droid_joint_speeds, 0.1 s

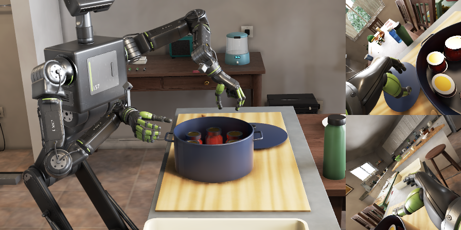R joints 23 24 -55 131 -52 -95 144, 472 -131 1028, 96 27 -11, 27 -96 5, 86, tips 15 -4 124, 21 97 125, 4 97 125, -12 98 121, -28 96 106. L joints 119 49 -124 114 65 -71 93, 505 247 985, -2 -1 -100, -92 -40 2, 49, tips 15 -15 124, 24 -79 125, 6 -79 125, -10 -40 66, -21 -39 60. Torso joints 410. Base. Camera 1488 -1437 1634, -56 76 -33, 81 58 -5

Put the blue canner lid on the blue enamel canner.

[-0.01, 0.00, -0.01, 0.00, -0.01, 0.00, 0.01, 0.10, 0.000, 0.000, 0.000, 0.000, 0.000, 0.000, 0.000, 0.000, 0.000, 0.000, 0.000, 0.000, 0.000, 0.000, 0.000, -0.47, 0.24, 0.12, -0.25, -0.34, -0.38, 0.54, 0.49, 0.000, 0.026, 0.000, 0.000, -0.015, 0.000, 0.005, -0.019, -0.003, 0.000, 0.000, 0.000, 0.000, 0.000, 0.000, 0.004, 0.000, 0.000, 0.00]
